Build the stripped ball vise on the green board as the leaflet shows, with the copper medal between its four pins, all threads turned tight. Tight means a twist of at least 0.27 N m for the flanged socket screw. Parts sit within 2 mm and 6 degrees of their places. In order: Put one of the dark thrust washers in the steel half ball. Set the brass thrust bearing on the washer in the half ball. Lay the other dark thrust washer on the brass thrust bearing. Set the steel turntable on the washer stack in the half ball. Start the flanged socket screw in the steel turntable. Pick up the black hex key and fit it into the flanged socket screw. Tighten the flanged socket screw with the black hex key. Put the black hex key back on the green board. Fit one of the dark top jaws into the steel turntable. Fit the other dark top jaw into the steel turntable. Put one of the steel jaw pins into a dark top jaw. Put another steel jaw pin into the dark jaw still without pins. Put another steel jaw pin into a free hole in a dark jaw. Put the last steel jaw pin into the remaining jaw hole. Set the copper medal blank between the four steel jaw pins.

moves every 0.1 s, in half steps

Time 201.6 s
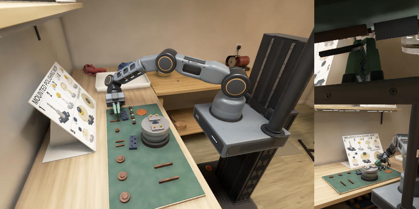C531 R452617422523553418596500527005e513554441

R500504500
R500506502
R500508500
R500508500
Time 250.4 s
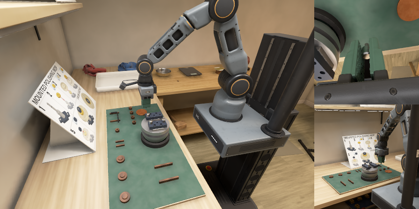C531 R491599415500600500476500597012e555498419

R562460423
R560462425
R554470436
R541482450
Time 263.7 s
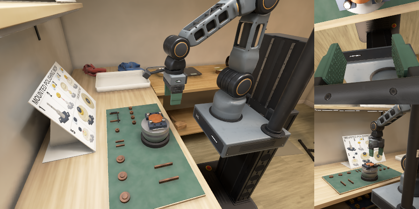C531 R516577393500600499476500597067e587491420

hold
R496502501500508500519
R491506503500518500500
R487512504500534500500
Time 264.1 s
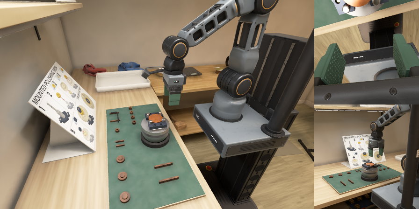C531 R515578393500600499485500599074e587491419

R481516507500550498500
R474520508500562498500
R472522509502568500500
R472522509502570500500
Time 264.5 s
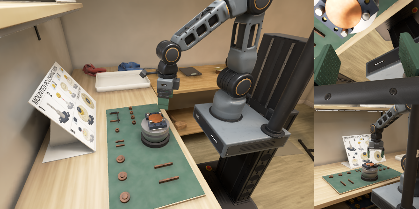C531 R510582395500600500532500595086e580491417

R472522509500572500500
R472522509500572500500
R472522509502572500500
R472522509502570500500
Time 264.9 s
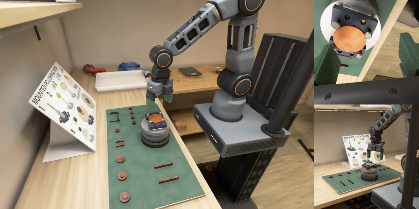C531 R505586396501600500571499570086e573492416

R472522509500570500500
R476520508500562500500
R481518505500550502500
R487520504500532502500
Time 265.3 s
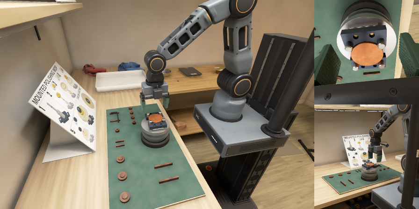C531 R499591398500600500596500528086e566494415

R493520503500516500500
R498514502
R500504500
hold
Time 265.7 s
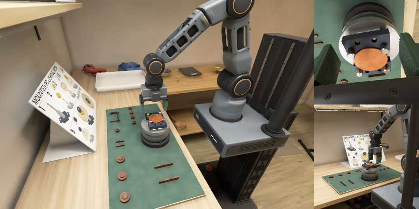C531 R498594398501600500597500524086e564494414

hold
hold
R500508500
R498518498
R498526498
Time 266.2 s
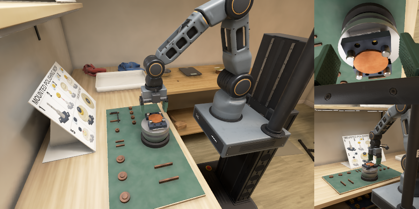C531 R498596398500600500597500524086e563495414

R500526500
R500522502
R500516500
R500508500
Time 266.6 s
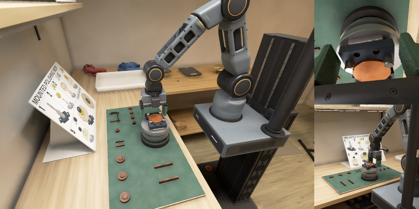C531 R498600398501600500597499524086e560496413

hold
hold
R500500500500500502481
hold
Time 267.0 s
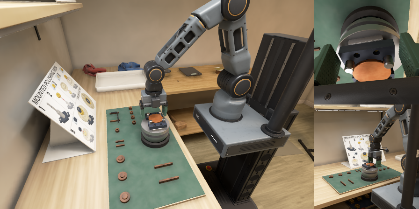C531 R498601398500600500597500524084e560496413

hold
hold
hold
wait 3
R500500500502498498500
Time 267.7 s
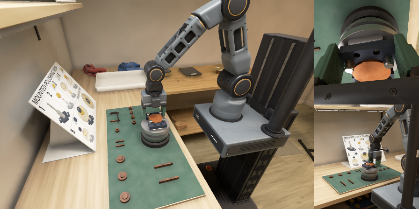C531 R498601398500600500597500524072e560496413

R498500500502494498500
R498500500500492498500
R498500500500494500500
R498500500500496500500
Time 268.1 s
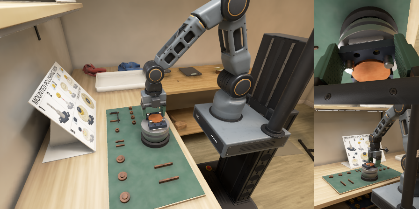C531 R498600398500600500596500528072e560496413

hold
hold
R500500500500502500500
R500500498500504500500
hold
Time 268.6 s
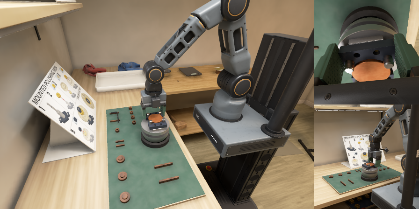C531 R498600398500600500596500528072e560496413

hold
R500500500500500500514
hold
hold
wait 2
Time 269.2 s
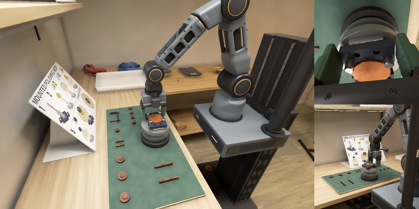C531 R498600398500600500596500527081e560496413

hold
hold
hold
R500492500
R500480500
